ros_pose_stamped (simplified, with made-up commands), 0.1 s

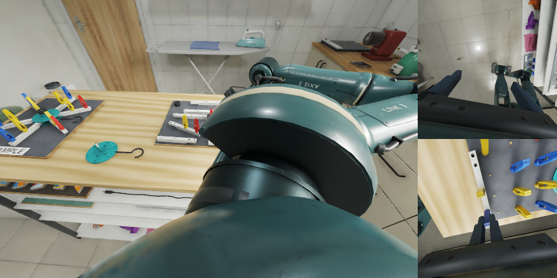R 113 -506 86, 1 0 -100, 35 -94 1, 11. L 292 320 165, 0 0 -100, 0 -100 0, 110. Base. Head -65 45. Camera 64 -74 457, 30 -64 -70, -90 -43 0
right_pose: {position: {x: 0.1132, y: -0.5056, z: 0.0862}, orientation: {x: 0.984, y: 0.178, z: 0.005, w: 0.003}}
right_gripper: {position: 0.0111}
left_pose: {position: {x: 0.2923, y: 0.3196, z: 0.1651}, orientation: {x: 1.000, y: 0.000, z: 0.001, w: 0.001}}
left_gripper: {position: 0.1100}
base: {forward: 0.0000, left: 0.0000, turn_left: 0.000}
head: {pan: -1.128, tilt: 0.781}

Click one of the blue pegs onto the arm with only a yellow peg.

right_pose: {position: {x: 0.1134, y: -0.5057, z: 0.0768}, orientation: {x: 0.984, y: 0.178, z: 0.006, w: 0.003}}
right_gripper: {position: 0.0001}
left_pose: {position: {x: 0.2921, y: 0.3197, z: 0.1651}, orientation: {x: 1.000, y: 0.000, z: 0.001, w: 0.002}}
base: {forward: 0.0000, left: 0.0001, turn_left: 0.000}
